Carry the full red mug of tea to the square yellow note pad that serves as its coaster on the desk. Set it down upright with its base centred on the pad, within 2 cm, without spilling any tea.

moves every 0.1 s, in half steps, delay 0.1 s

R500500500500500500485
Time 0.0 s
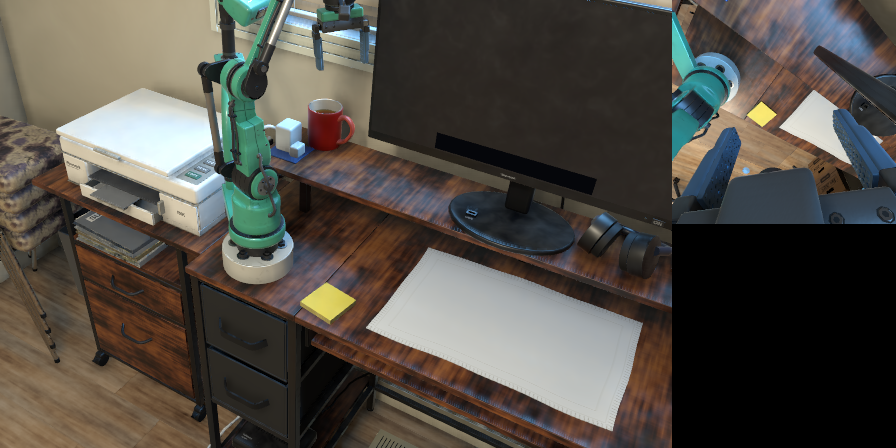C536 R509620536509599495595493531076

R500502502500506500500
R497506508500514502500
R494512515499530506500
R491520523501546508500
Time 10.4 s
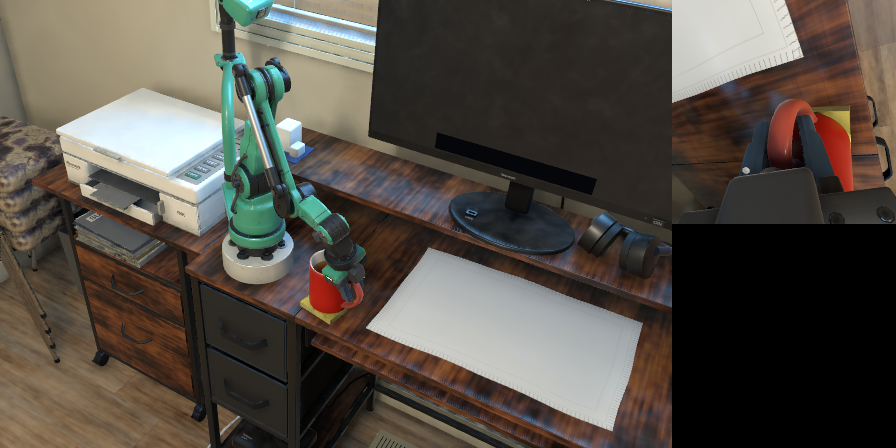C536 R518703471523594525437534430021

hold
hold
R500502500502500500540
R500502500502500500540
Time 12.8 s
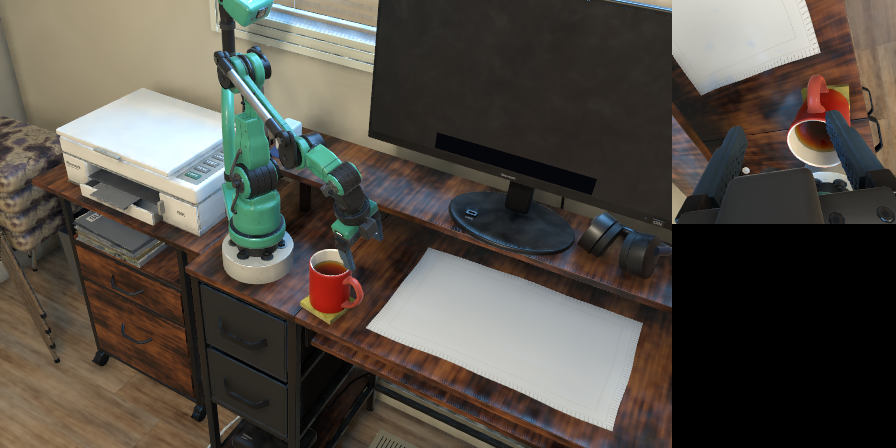C536 R522677468523594526437534430065

hold
hold
hold
hold
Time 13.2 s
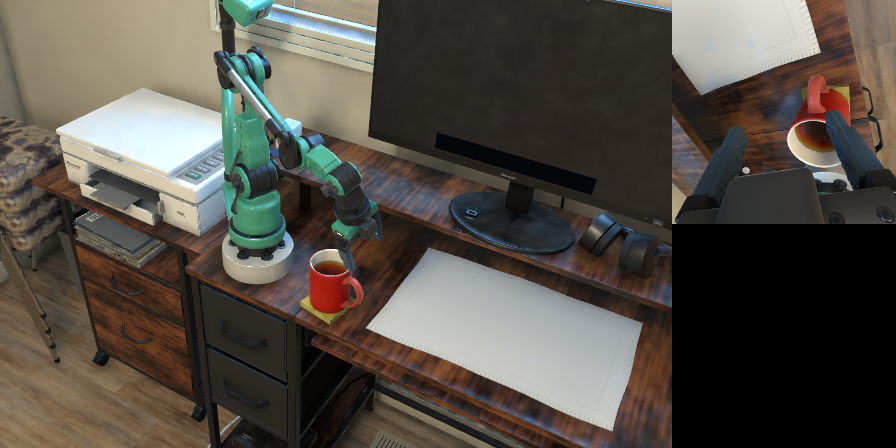C536 R522677468523594526437534430065

hold
hold
hold
hold
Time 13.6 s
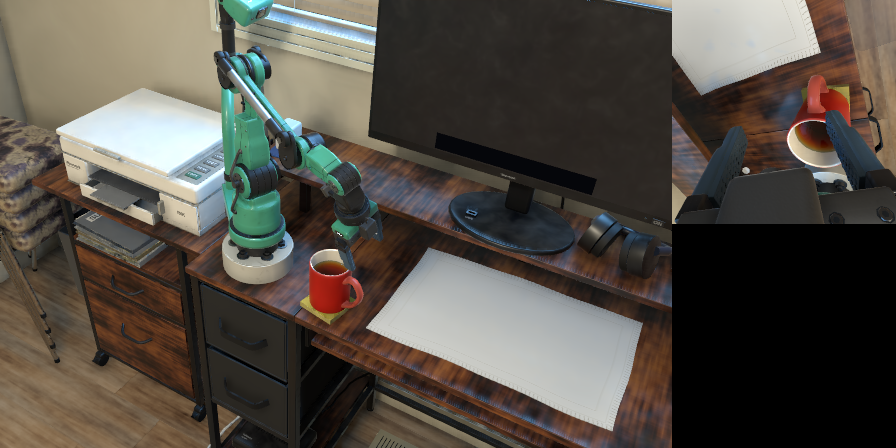C536 R522677468523594526437534430065

hold
hold
hold
hold
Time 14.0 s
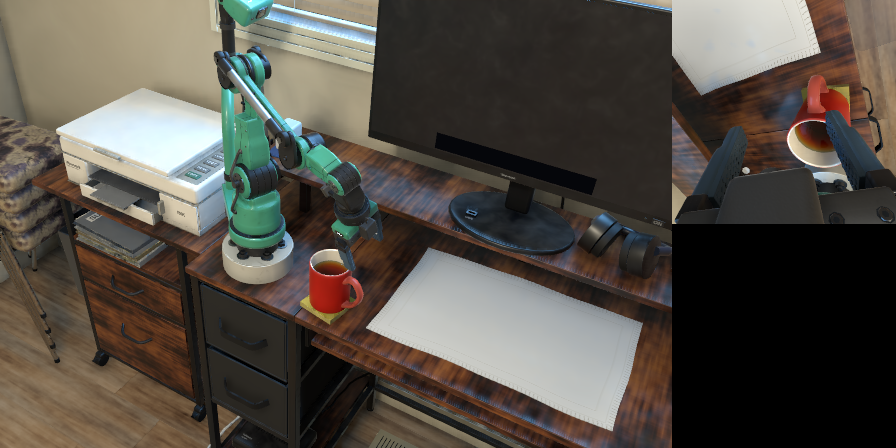C536 R522677468523594526437534430065

done
